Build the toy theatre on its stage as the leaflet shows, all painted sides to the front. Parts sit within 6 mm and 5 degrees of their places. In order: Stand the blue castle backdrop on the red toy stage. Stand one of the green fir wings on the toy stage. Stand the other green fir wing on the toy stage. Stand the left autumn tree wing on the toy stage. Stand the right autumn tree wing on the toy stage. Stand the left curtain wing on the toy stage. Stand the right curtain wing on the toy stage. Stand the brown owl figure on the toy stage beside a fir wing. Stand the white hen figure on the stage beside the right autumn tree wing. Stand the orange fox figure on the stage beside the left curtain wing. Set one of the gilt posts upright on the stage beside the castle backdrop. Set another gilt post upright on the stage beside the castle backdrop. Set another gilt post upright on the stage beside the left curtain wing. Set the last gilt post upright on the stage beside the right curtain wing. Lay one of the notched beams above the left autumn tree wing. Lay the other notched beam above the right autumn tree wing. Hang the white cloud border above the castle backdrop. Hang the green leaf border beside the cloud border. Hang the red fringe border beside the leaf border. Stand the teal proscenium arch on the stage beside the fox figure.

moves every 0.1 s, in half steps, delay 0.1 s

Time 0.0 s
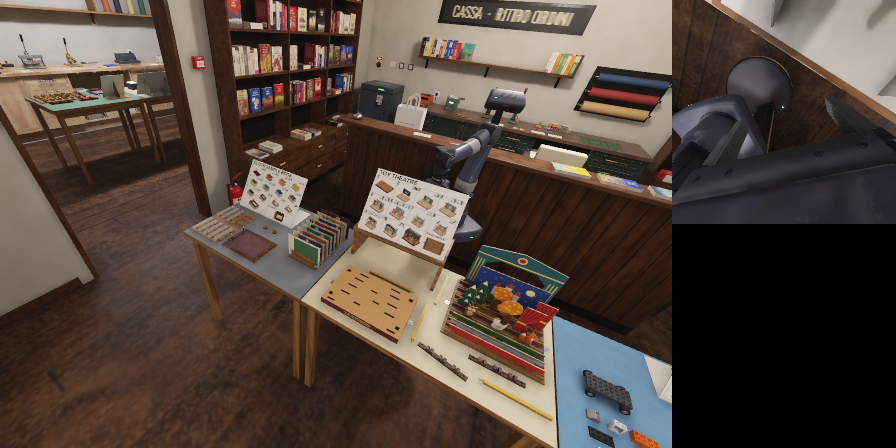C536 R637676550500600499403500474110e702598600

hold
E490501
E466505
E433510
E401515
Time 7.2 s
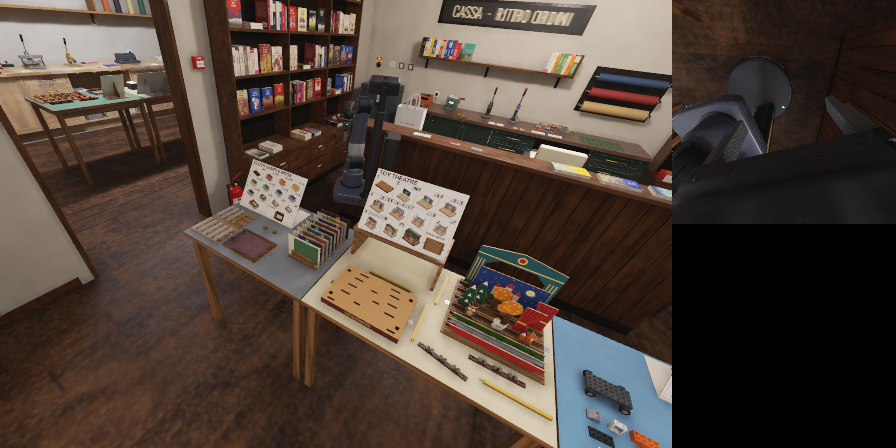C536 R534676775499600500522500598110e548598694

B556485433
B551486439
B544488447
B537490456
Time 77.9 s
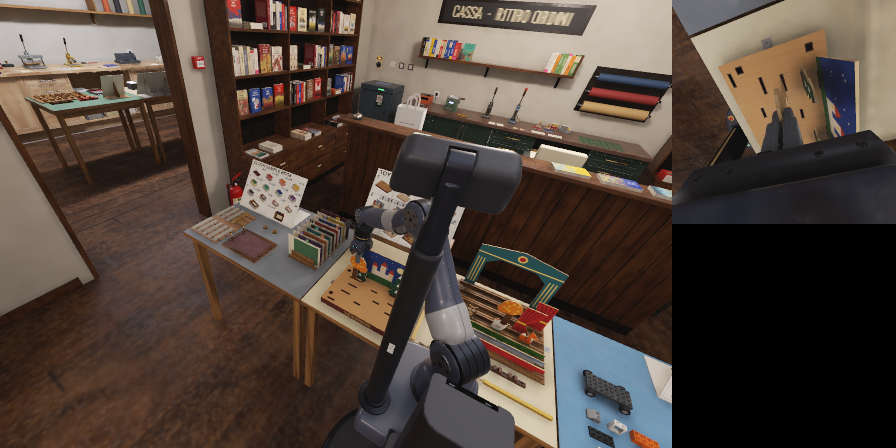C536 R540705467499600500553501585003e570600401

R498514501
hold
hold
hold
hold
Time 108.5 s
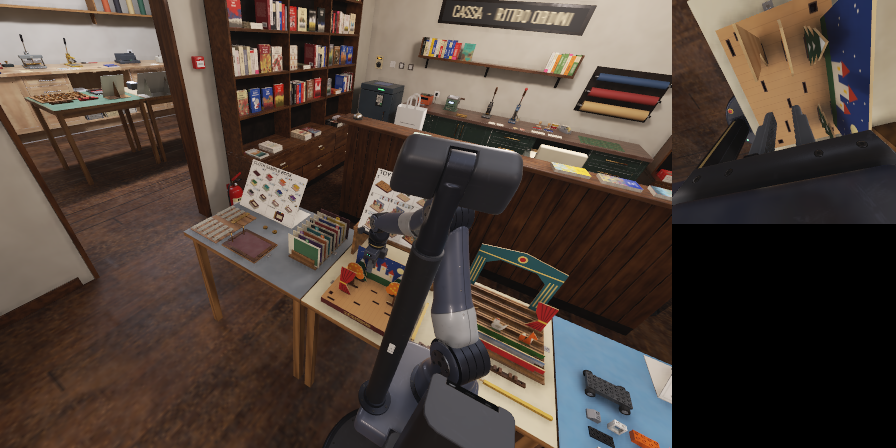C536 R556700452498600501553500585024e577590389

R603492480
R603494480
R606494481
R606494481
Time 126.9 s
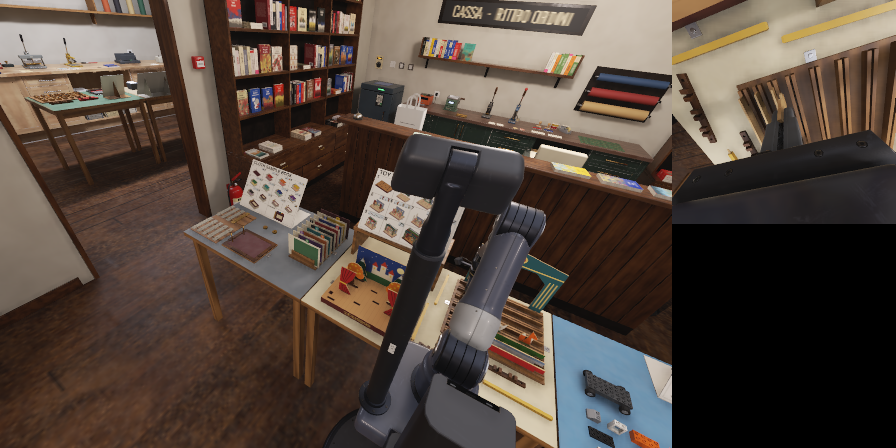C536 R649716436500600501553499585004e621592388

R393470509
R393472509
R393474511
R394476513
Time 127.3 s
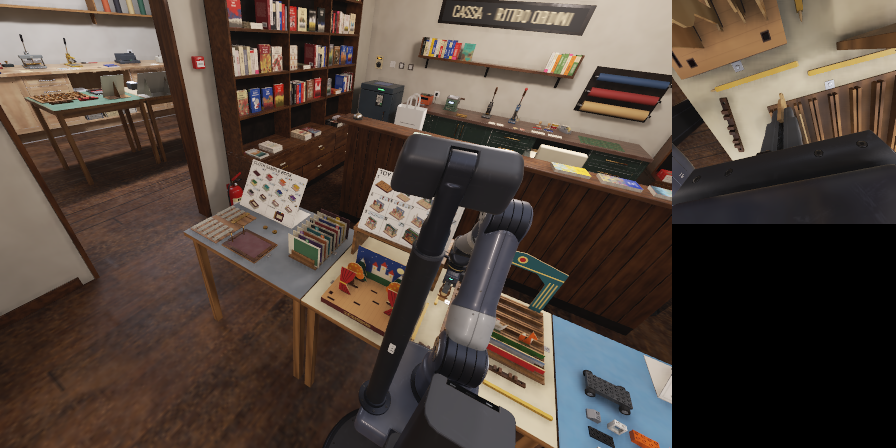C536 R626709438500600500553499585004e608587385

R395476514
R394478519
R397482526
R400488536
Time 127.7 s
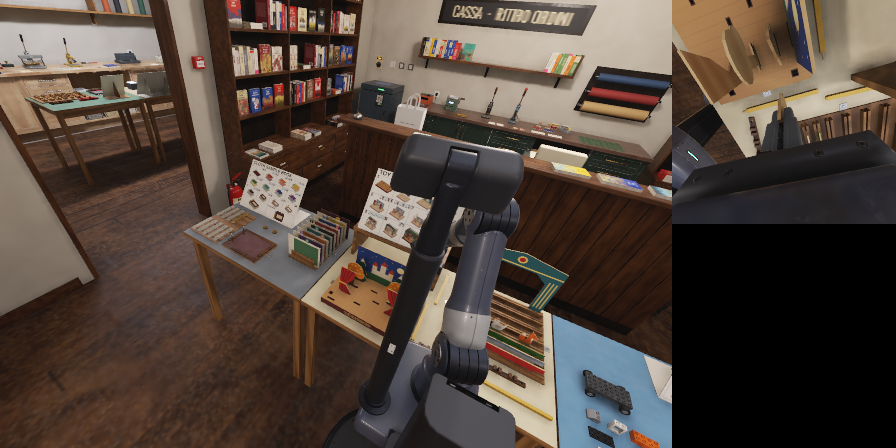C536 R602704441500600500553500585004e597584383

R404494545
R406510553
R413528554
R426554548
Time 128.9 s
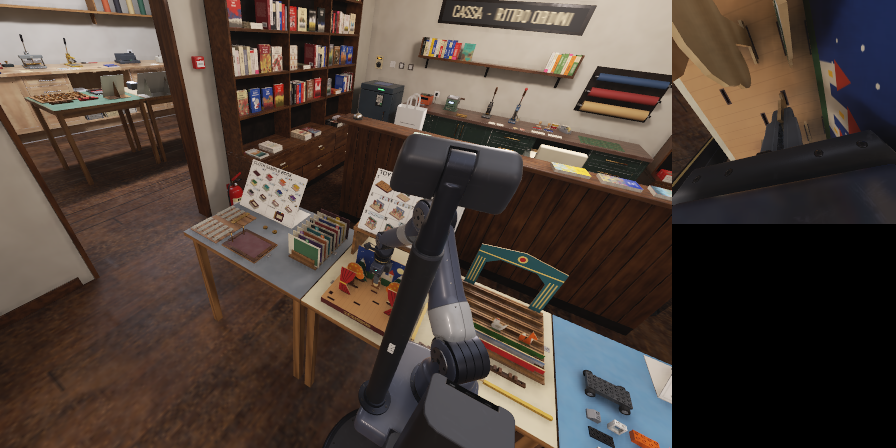C536 R564727460499600500553500585004e578603407

hold
hold
R502498499
R504498499
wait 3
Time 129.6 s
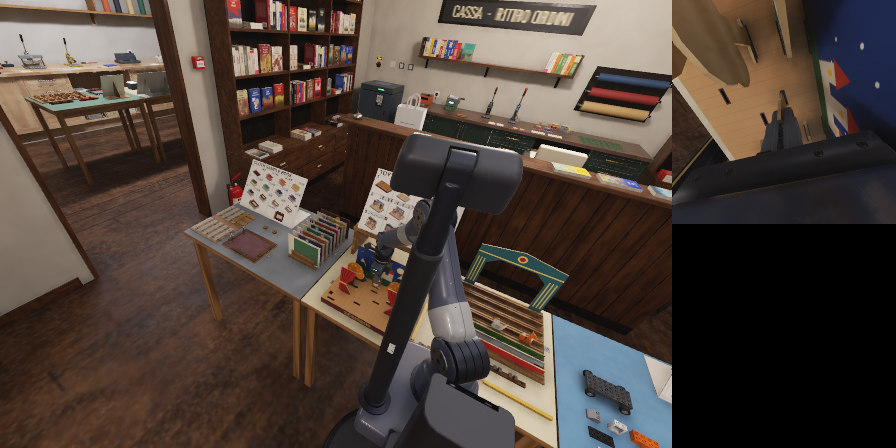C536 R564727460499600500553500585004e578603407

R501500497
R501502497
R501504497
R502506499
R502508499
R501510497
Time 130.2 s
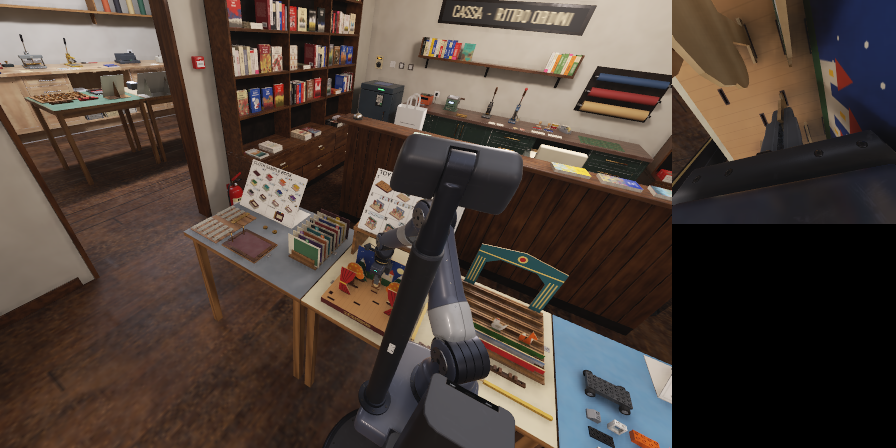C536 R564728460499600500553500585004e578604408

R501510497
R499508498
R501510497
R501510497
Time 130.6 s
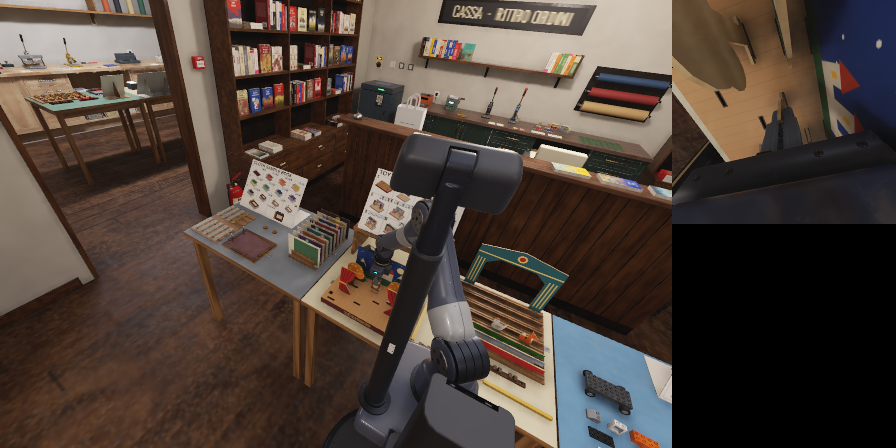C536 R564730460499600500553500585004e578605409

R501510497
R501510497
R501510497
R501510497
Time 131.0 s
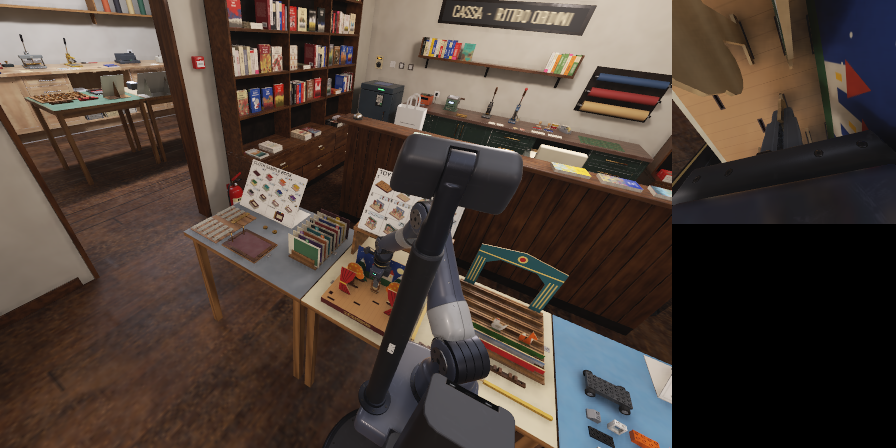C536 R564733460499600500553500585004e578607410

R501506497
hold
hold
R501498497
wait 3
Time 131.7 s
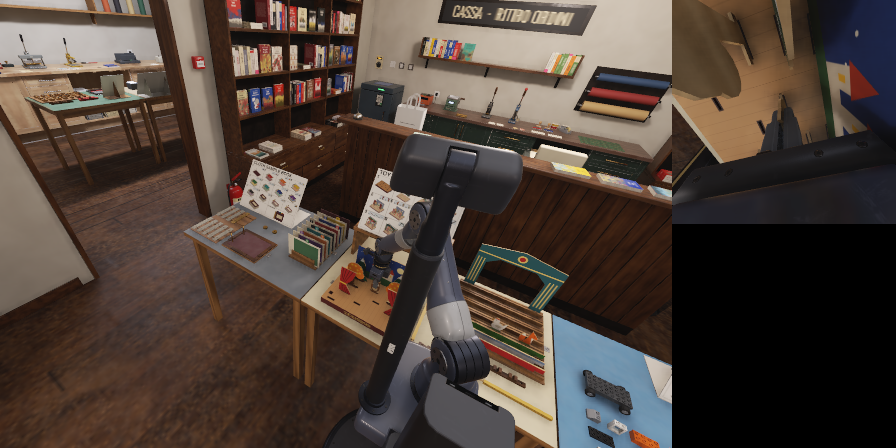C536 R564734460499600500553500585004e577607411

R501498497500500500512
hold
hold
hold
R500494500
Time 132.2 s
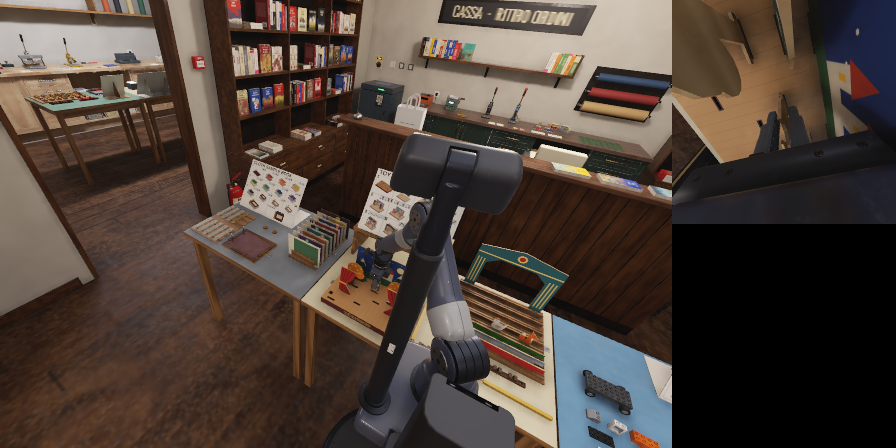C536 R564734460499600500553500585016e577607411

R501484497
R503468497
R507452495
R512442492
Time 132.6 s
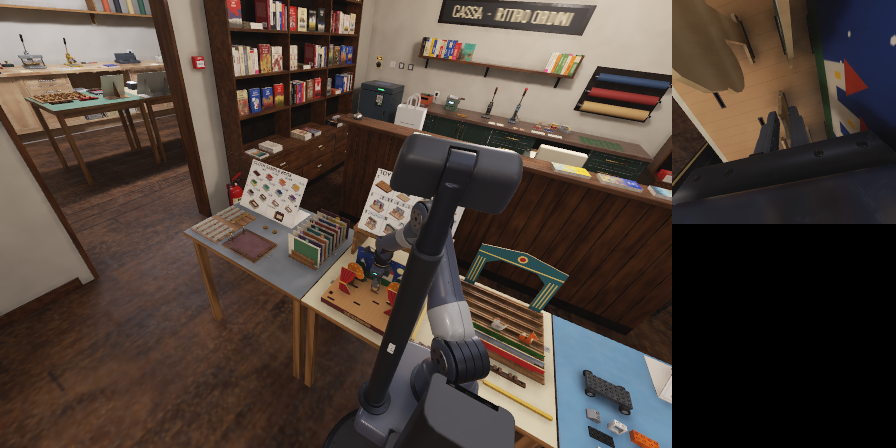C536 R564730460499600500553500585016e578605409

R518432491
R528426490500500500508
R543418484
R561422476
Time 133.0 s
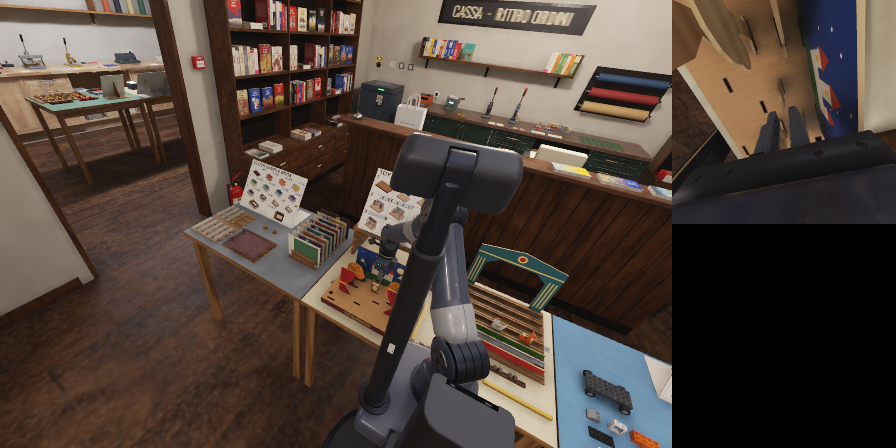C536 R568716459499600501553500585016e582597401

R576440464
R586460456
R591478452
R593494452
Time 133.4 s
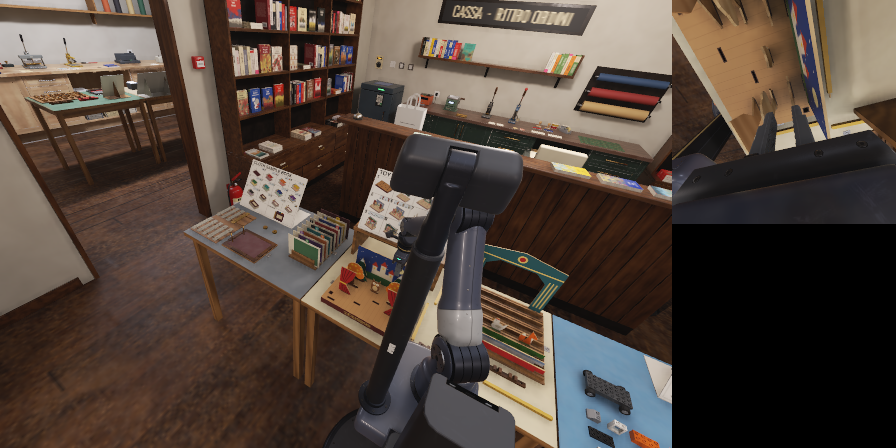C536 R584703452499600501553500585024e590587389

R596504453
R598508459
R602510464
R600512466
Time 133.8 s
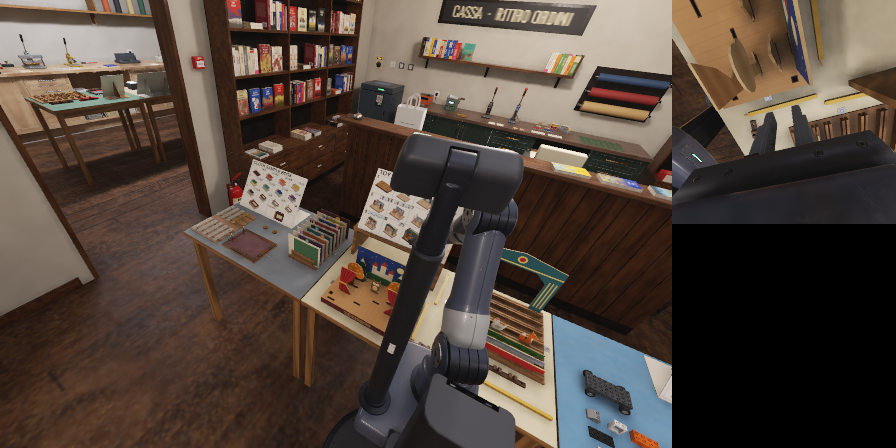C536 R605703443499600501553500585024e599584383

R601512468
R602514470
R602514472
R601514472
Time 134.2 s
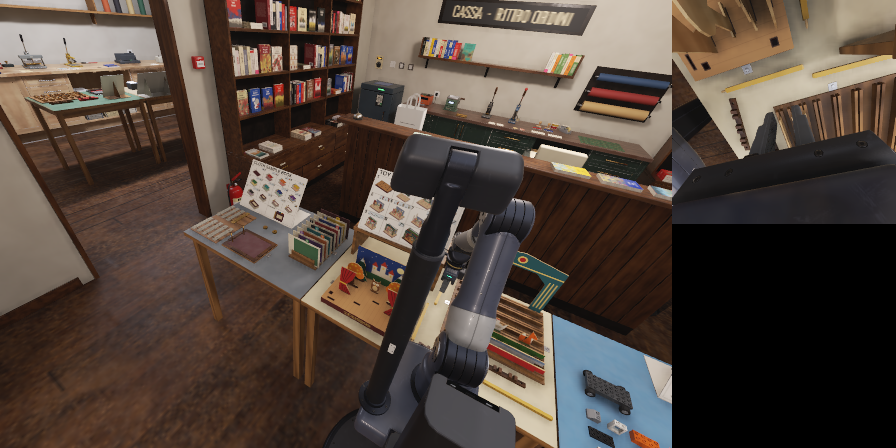C536 R628706436499600501553500585024e608585381

R602514472
R603516474
R601518474
R601518472
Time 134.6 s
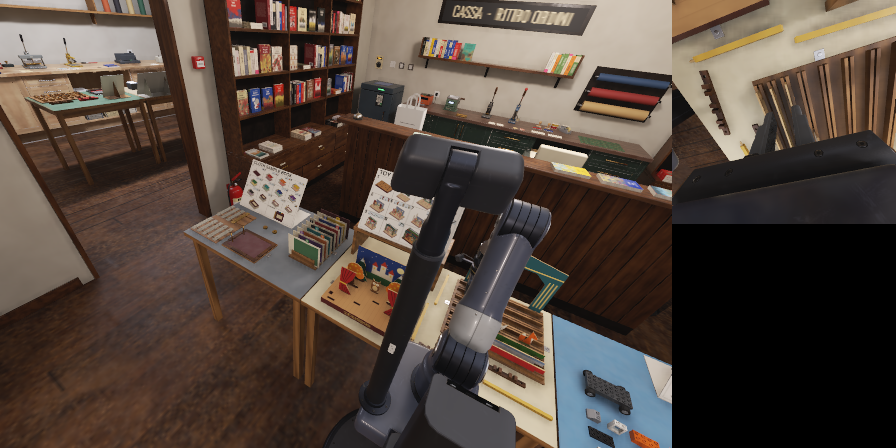C536 R650709430499600501553500585024e620588382

R601520472
R599526473
R597536474
R579542478
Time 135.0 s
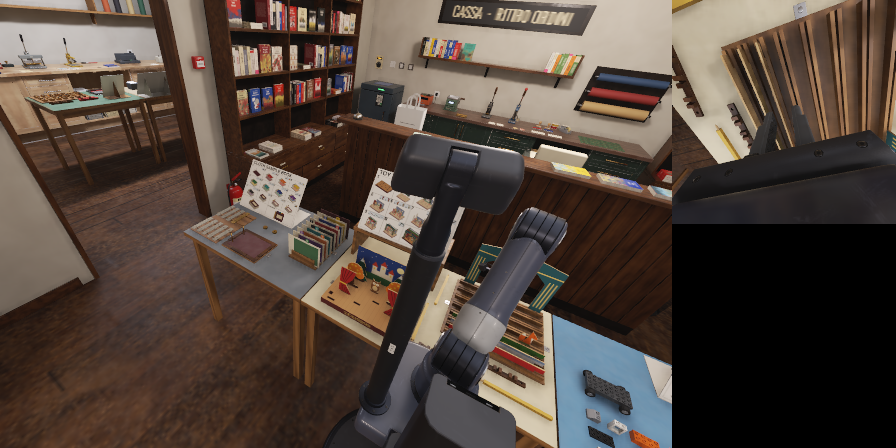C536 R672714424499600501552500585024e632594382

R550544486
R525538493
hold
R502504499
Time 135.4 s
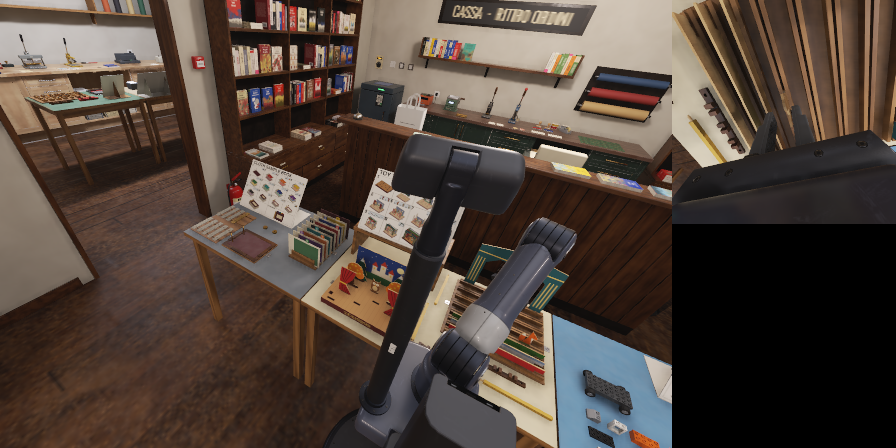C536 R685723421499600501552500585024e643601384

hold
R497500499
R497506499
R498526501
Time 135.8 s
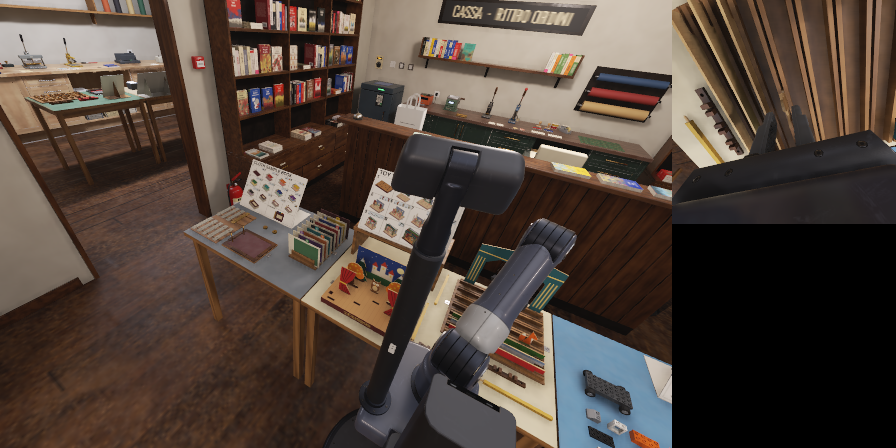C536 R685724421500600501553499585024e643601384

R500542500
R499542498
R499536498
R497528499
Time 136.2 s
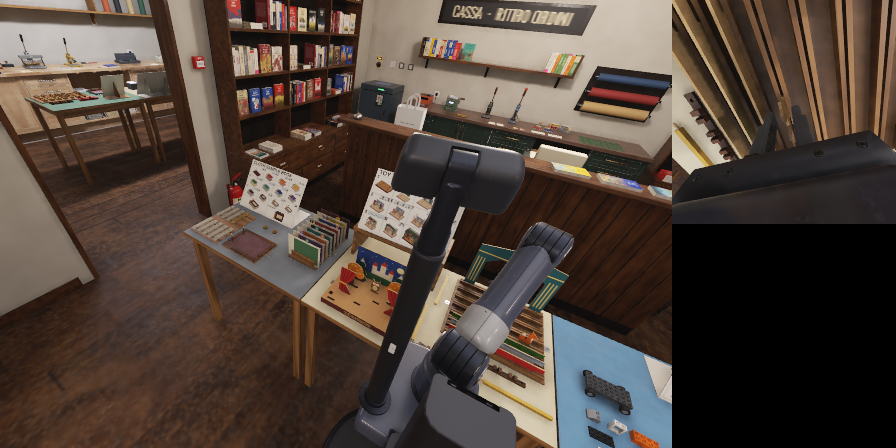C536 R685732421500600501553500585024e646606387

R500516500
R499506498
R499500498
hold
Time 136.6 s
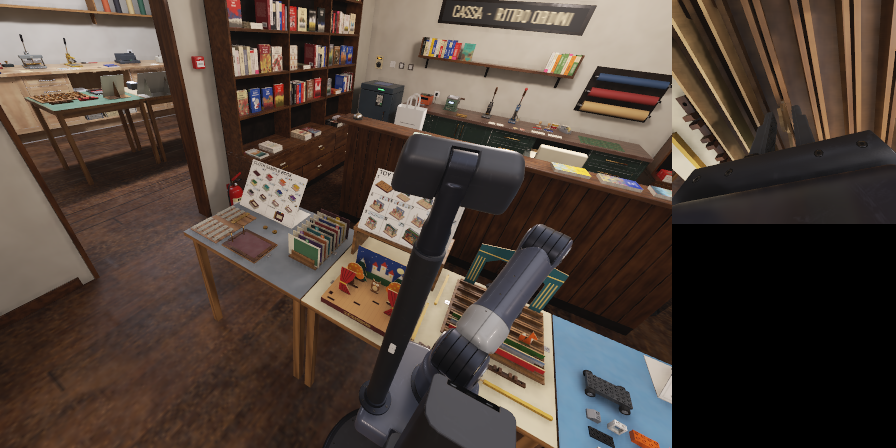C536 R685736421500600501553499585024e648608388

R499498498500500500476
hold
hold
hold
hold
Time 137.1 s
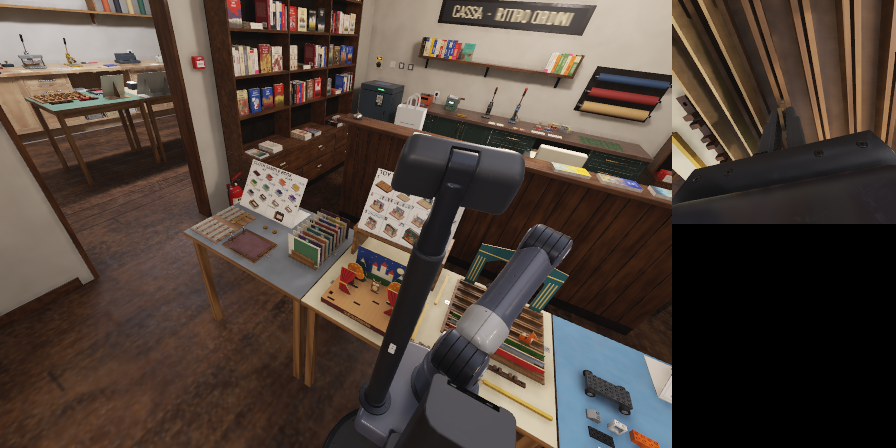C536 R685736421500600501553499585004e648608388

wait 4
R497500499
hold
hold
R497486499
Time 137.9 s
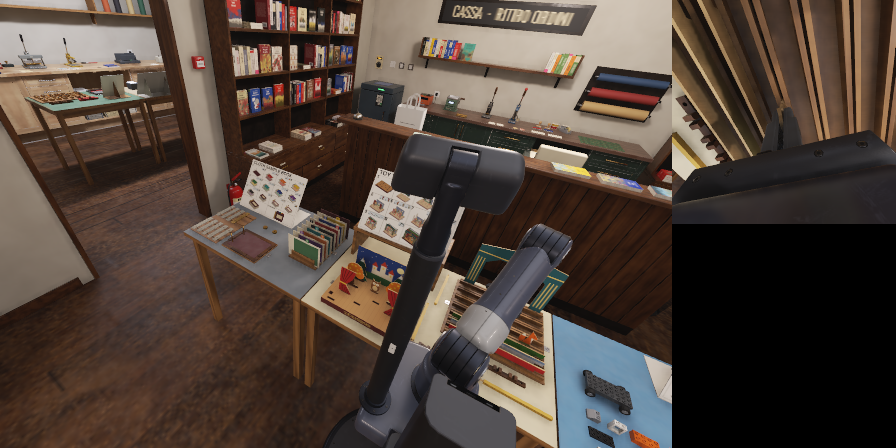C536 R685736421500600501553499585003e648608388

R496470499
R493450498
R485438499
R458436502
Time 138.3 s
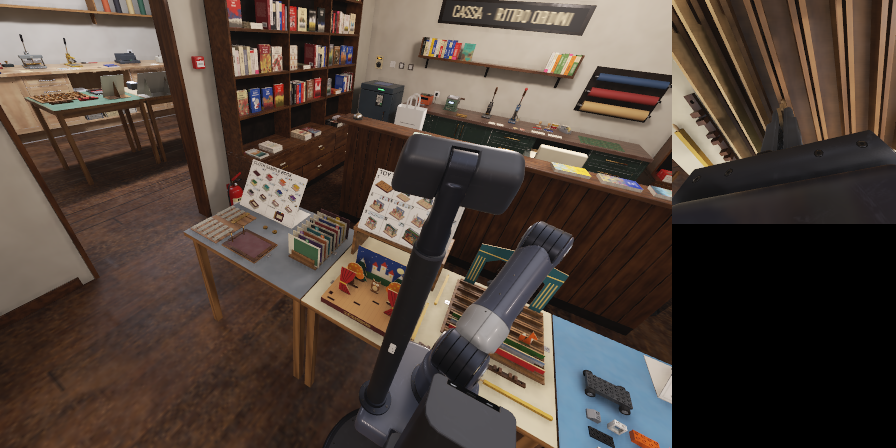C536 R684730421500600501553499585003e645604386

R427440505
R407452506
R396462507
R394470506
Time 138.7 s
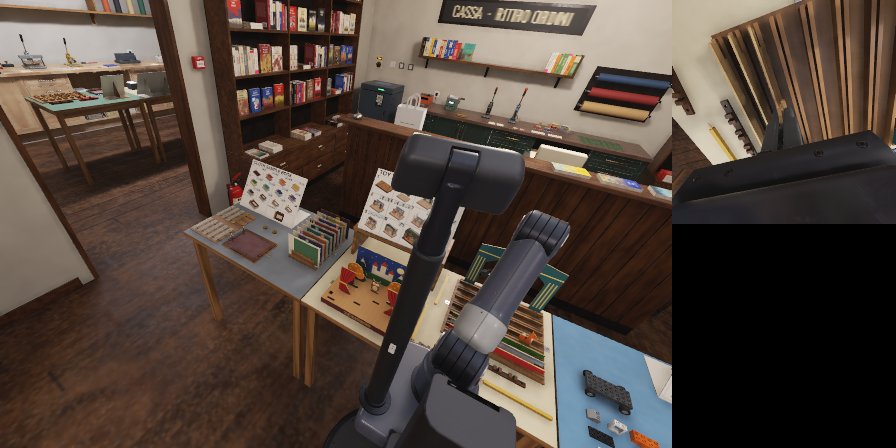C536 R667716423500600501553499585003e629591382

R392474507
R392478507
R392478507
R392478507
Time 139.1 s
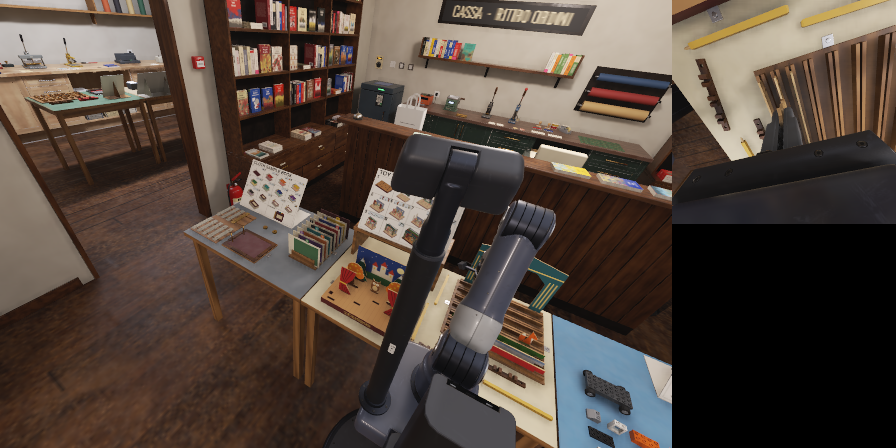C536 R646711424500600501553499585003e618586380

R390480508
R391480509
R391480509
R391480509
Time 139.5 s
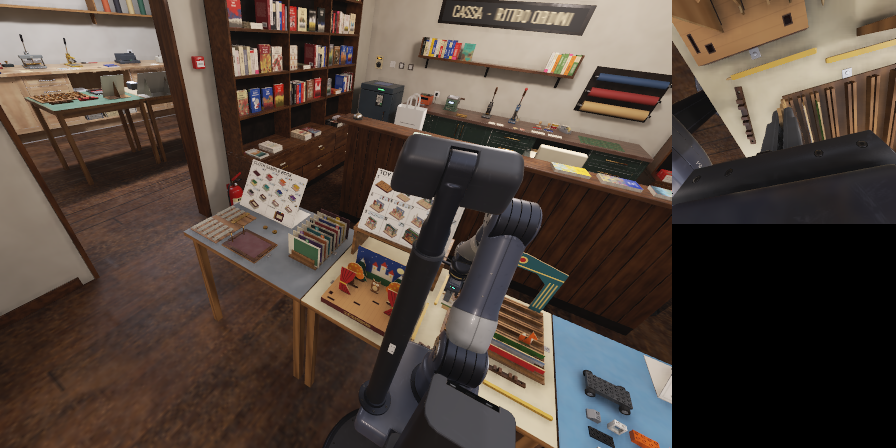C536 R622707426500600501553499585003e605582376

R392482513
R394484519
R394486523
R395490533
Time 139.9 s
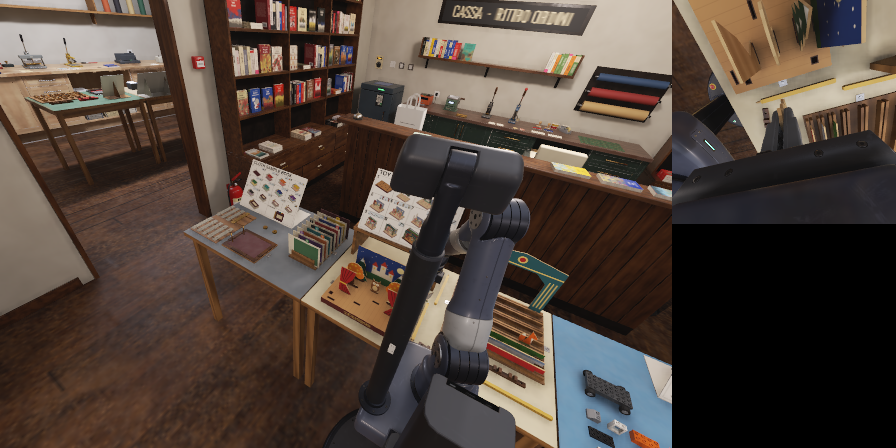C536 R595702429500600500553500585003e593580373

R399498545
R404512552
R411526553
R426552548
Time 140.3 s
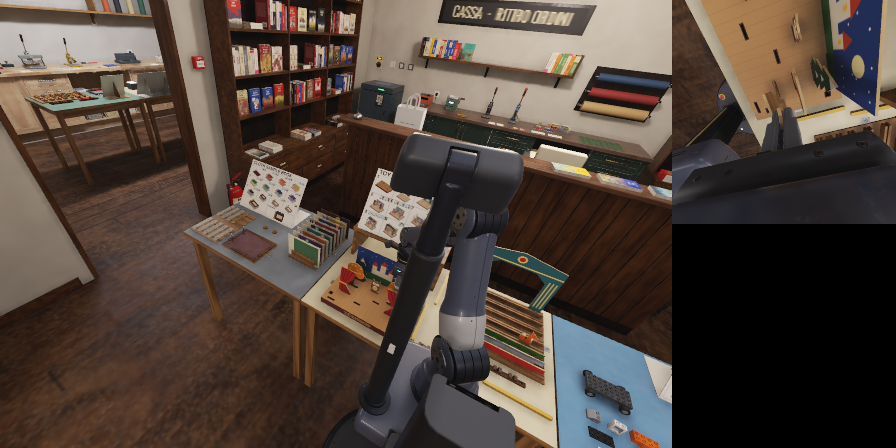C536 R576703437500600500553500585003e587583380

R441576538
R465586525
R484584514
R498564507
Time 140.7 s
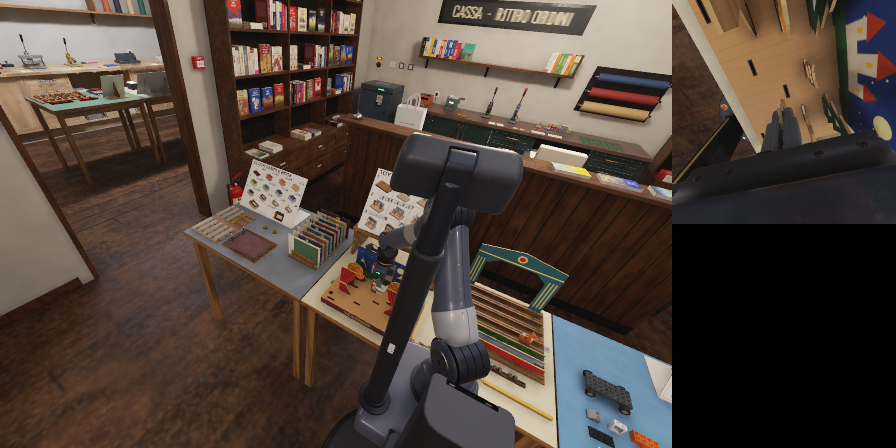C536 R562717445500600500552500585003e578593395

R501542504
R502518499
R501504497
hold
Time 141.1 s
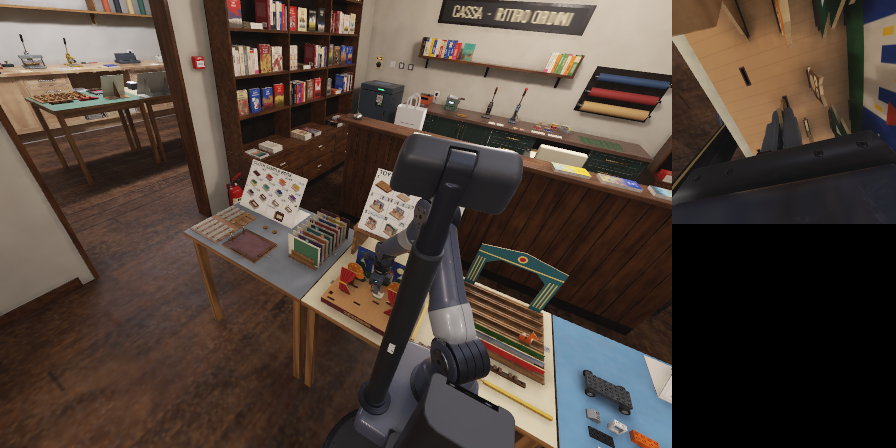C536 R562727446499600500553500585003e577598401

hold
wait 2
R504498499
hold
R502498499
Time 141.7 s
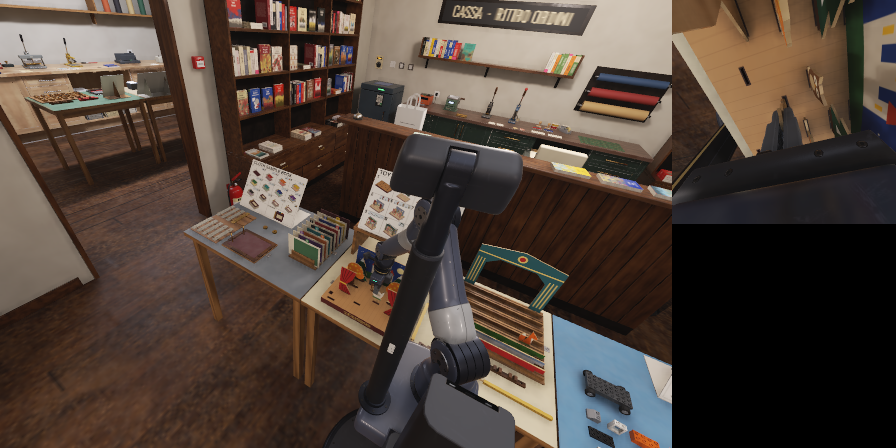C536 R562727446499600500553500585003e577598401

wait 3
R502500499
R502502499
R501506497
R501510497
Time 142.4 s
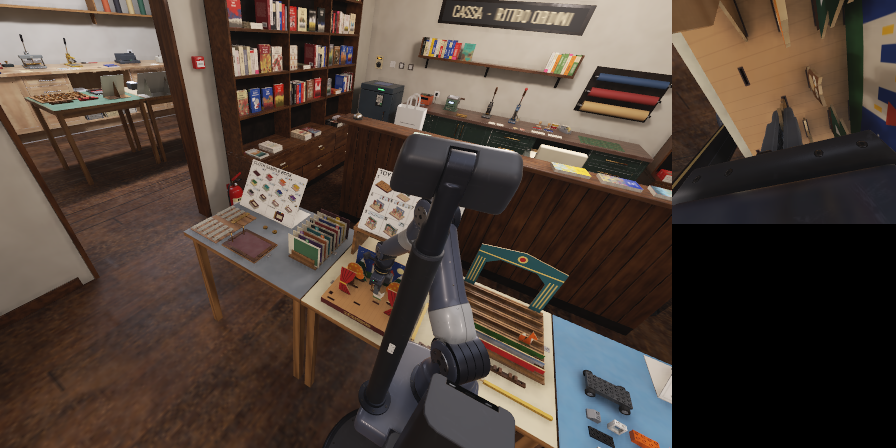C536 R562728447499600500553500585003e577599402

R501510497
R501510497
R501510497
R501510497
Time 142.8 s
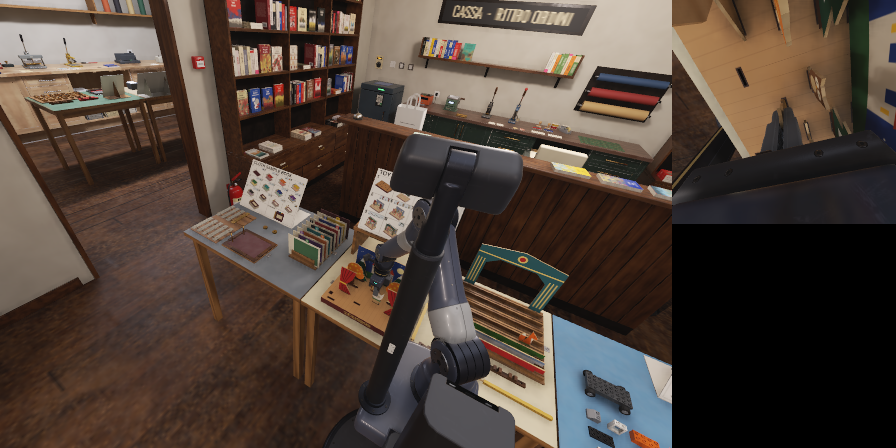C536 R562730446499600500553500585003e576600403

R501510497
R501510497
R501510497
R501510497
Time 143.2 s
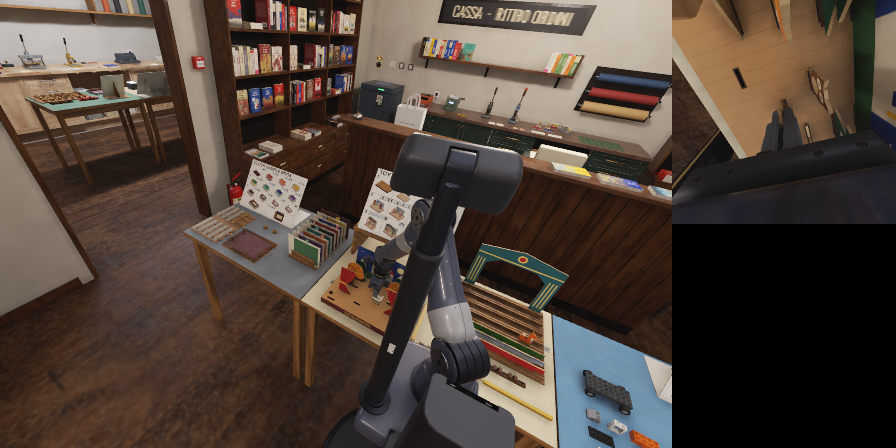C536 R563733446499600500553500585003e576601404

R501510497
R499510498
hold
R501498497
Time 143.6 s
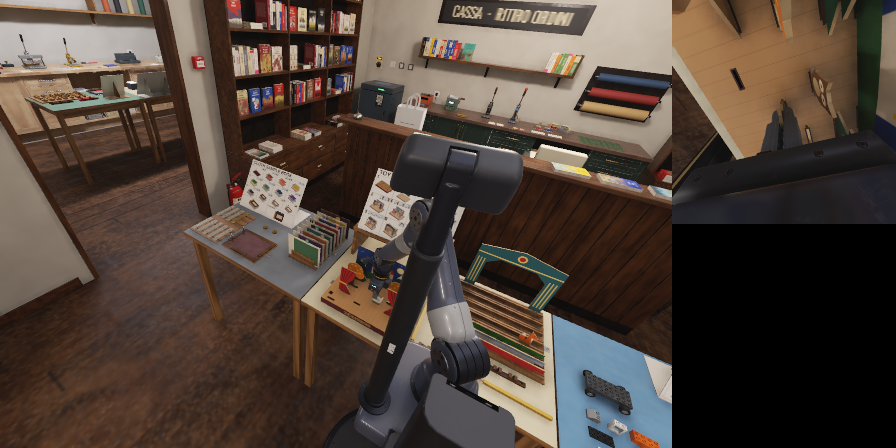C536 R563735446500600500553500585003e575603406

hold
hold
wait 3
R499498498500500500513
hold
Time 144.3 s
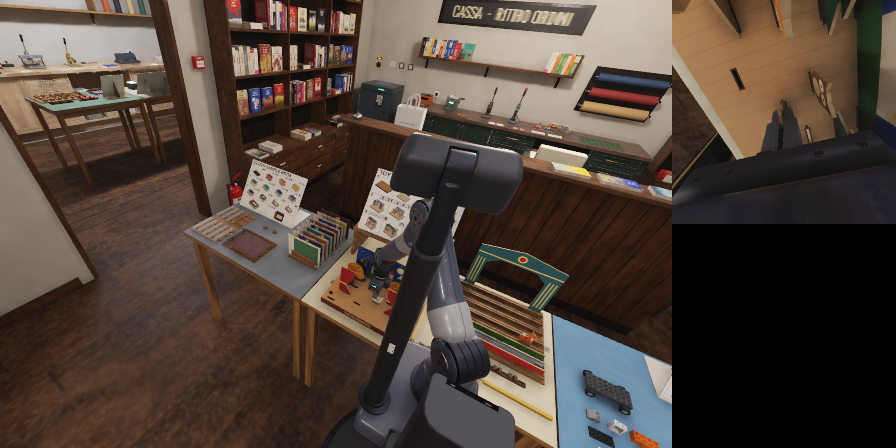C536 R563735446499600501553500585003e575603406

hold
hold
R502498499
R502484499
R500468500
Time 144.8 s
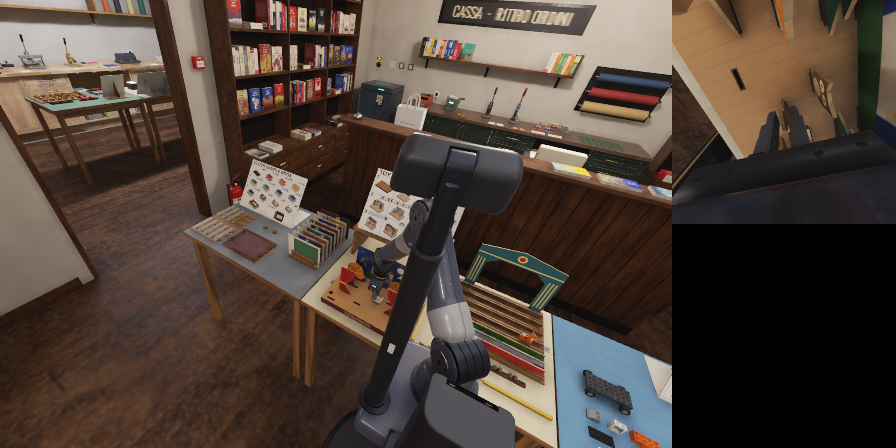C536 R562735446499600500553500585016e575603406

R501452502
R503440503
R510422505
R521410505500500500508
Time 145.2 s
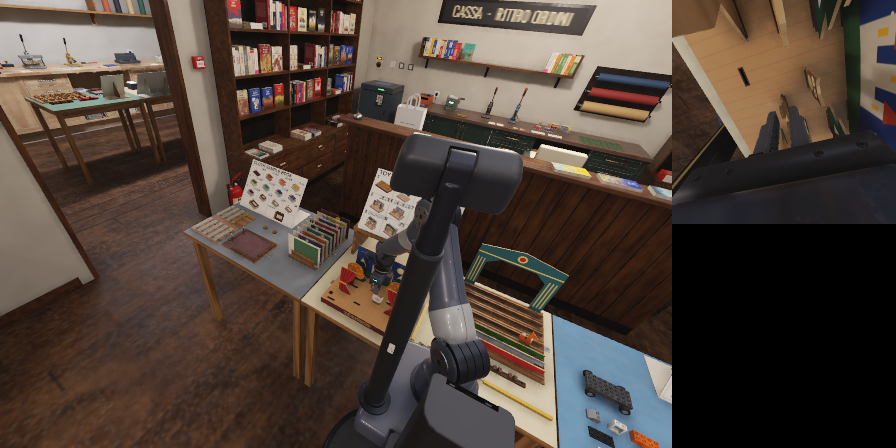C536 R563725447499600501553500585016e577597400

R541414502
R562424495
R581444484
R593460475
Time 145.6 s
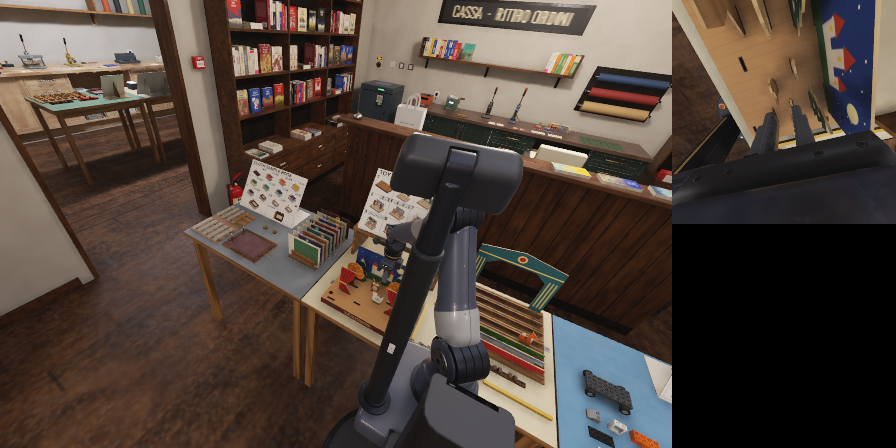C536 R571707448499600501553500585024e584588389

R600478471
R604490469
R605498467
R602504465
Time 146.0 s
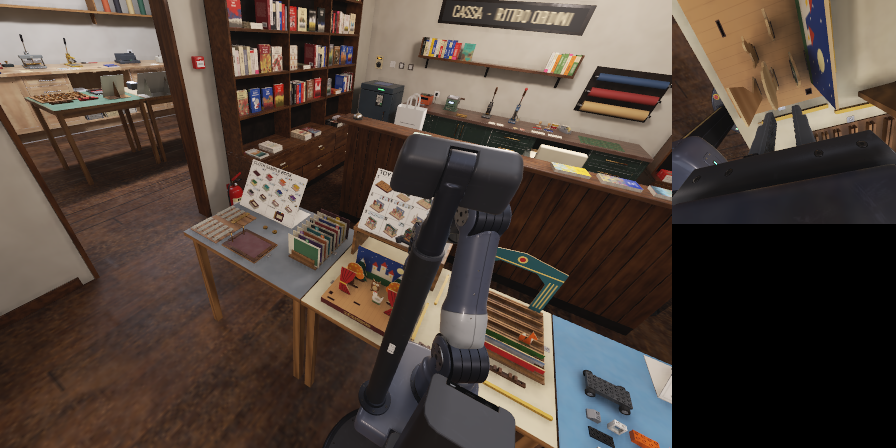C536 R592701442499600501553500585024e594583381

R603506467
R603506467
R603508467
R605510467
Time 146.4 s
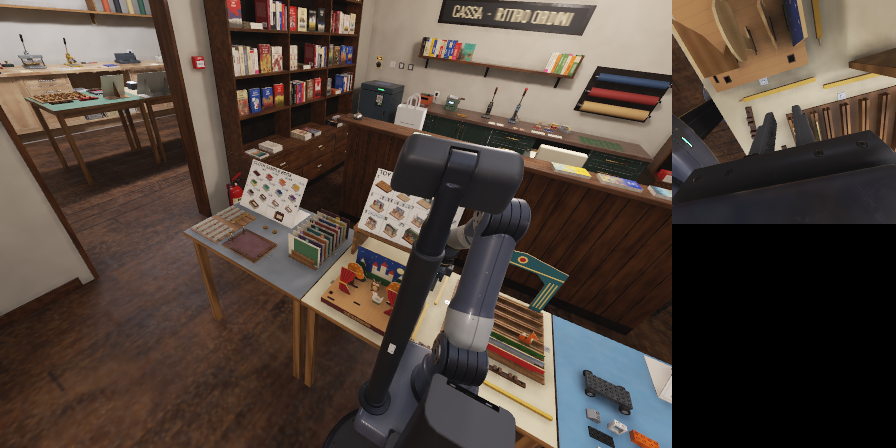C536 R615702436499600501553500585024e602582378

R605510467
R603510467
R603510467
R602510465
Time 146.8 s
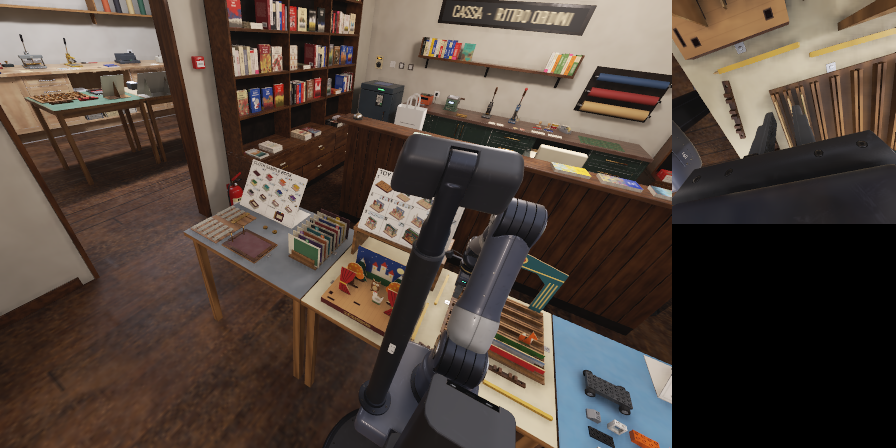C536 R638704429499600501553500585024e612583377

R601510468
R603510467
R605512467
R603512467
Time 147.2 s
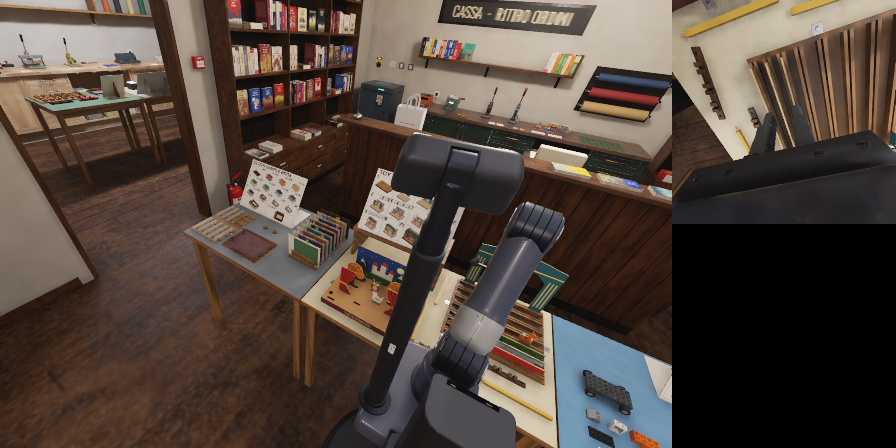C536 R660706422499600501553499585024e623587376

R601512468
R600514466
R602516465
R601518468
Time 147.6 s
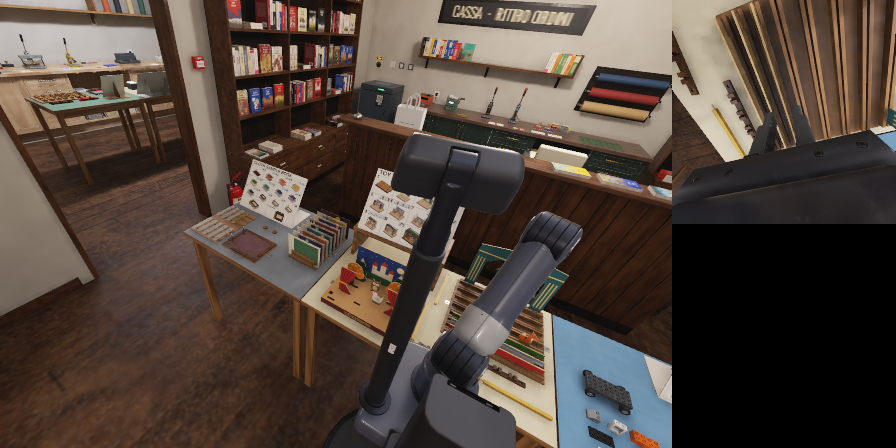C536 R683709414499600501552499585024e636592376

R595526470
R589536470
R562542478
R538544487
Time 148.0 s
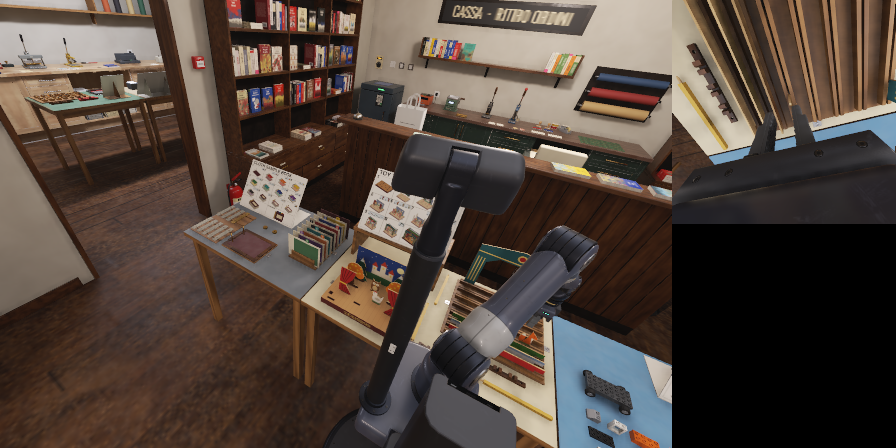C536 R704715408499600501552500585024e649601375

R516528496
hold
hold
R497498499
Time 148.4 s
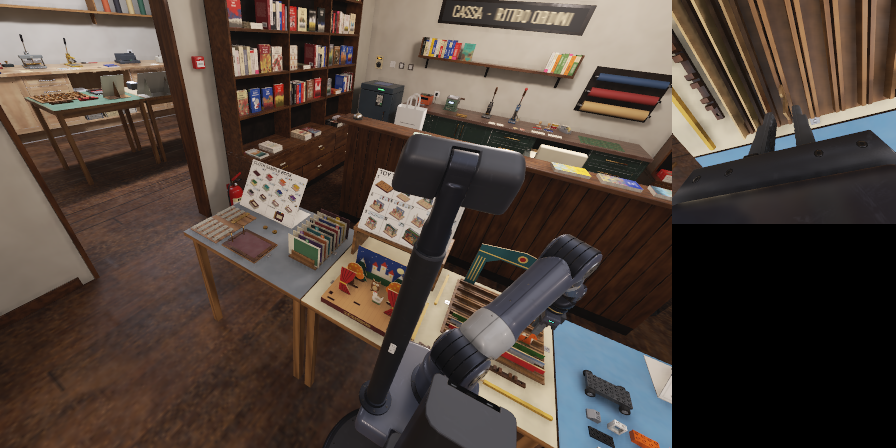C536 R710721406500600501553499585024e654606375

hold
R497498499
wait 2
R497518499
R497538499
